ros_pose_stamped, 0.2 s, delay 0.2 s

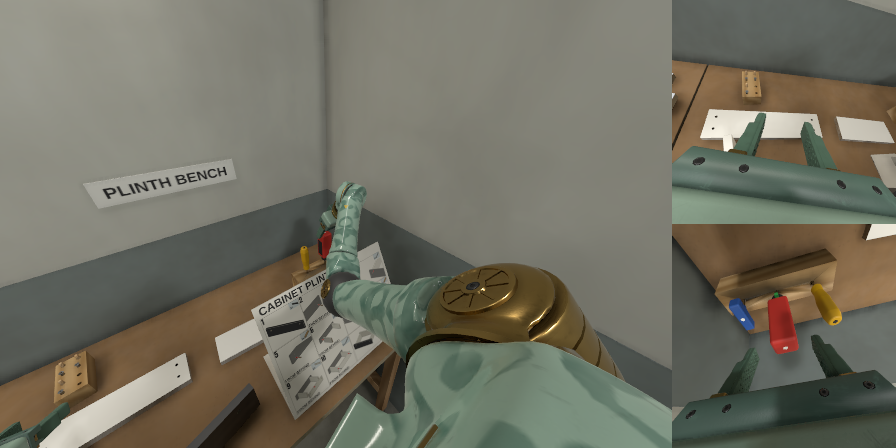R 513 -596 249, 52 -13 -85, 26 97 1, 74. L 572 119 218, 74 -38 -56, -45 -90 2, 50. Base. Head -53 32. Camera 85 -71 701, 51 -68 -53, -80 -60 0
right_pose: {position: {x: 0.5132, y: -0.5957, z: 0.2490}, orientation: {x: 0.127, y: 0.953, z: -0.030, w: 0.274}}
right_gripper: {position: 0.0737}
left_pose: {position: {x: 0.5722, y: 0.1185, z: 0.2181}, orientation: {x: 0.862, y: -0.198, z: 0.453, w: 0.115}}
left_gripper: {position: 0.0497}
base: {forward: 0.0000, left: 0.0000, turn_left: 0.000}
head: {pan: -0.923, tilt: 0.557}

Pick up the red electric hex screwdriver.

right_pose: {position: {x: 0.5335, y: -0.6022, z: 0.2103}, orientation: {x: 0.119, y: 0.953, z: -0.029, w: 0.277}}
left_pose: {position: {x: 0.5724, y: 0.1185, z: 0.2179}, orientation: {x: 0.862, y: -0.198, z: 0.453, w: 0.115}}
base: {forward: 0.0000, left: -0.0001, turn_left: 0.000}
head: {pan: -0.921, tilt: 0.558}
